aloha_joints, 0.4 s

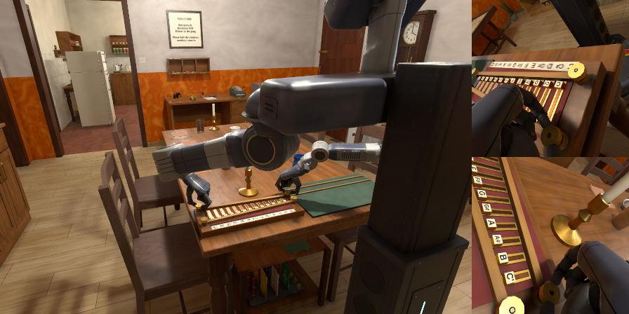R joints 49 55 -100 98 46 -50 14, 470 -73 809, 0 0 -100, 74 68 0, 11, tips 17 28 106, 18 64 108, 7 45 63, -10 42 56, -22 41 51. L joints 40 71 -93 39 108 -98 -132, 493 305 809, 0 -1 -100, 66 75 0, 11, tips 17 -28 107, 18 -64 108, 7 -45 63, -10 -42 56, -22 -42 51. Torso joints 573. Base. Camera -413 464 1375, 88 -30 -36, -33 -94 -1
[0.690, 1.244, -1.616, 0.676, 1.884, -1.719, -2.312, 0.12, 0.017, -0.028, 0.107, 0.018, -0.064, 0.108, 0.007, -0.045, 0.063, -0.010, -0.042, 0.056, -0.022, -0.042, 0.051, 0.863, 0.964, -1.752, 1.713, 0.795, -0.869, 0.242, 0.11, 0.017, 0.028, 0.106, 0.018, 0.064, 0.108, 0.007, 0.045, 0.063, -0.010, 0.042, 0.056, -0.022, 0.041, 0.051, 0.573, 0.000, 0.000, 0.000]

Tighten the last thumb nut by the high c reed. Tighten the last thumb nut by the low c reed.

[0.593, 1.262, -1.663, 0.601, 1.840, -1.796, -2.526, 0.00, 0.017, -0.033, 0.104, 0.019, -0.056, 0.105, 0.007, -0.045, 0.063, -0.010, -0.042, 0.056, -0.021, -0.042, 0.051, 0.851, 0.848, -1.721, 1.763, 0.502, -1.020, 0.571, 0.00, 0.018, 0.033, 0.104, 0.019, 0.056, 0.104, 0.007, 0.045, 0.063, -0.010, 0.042, 0.056, -0.021, 0.041, 0.051, 0.575, 0.000, 0.000, 0.000]
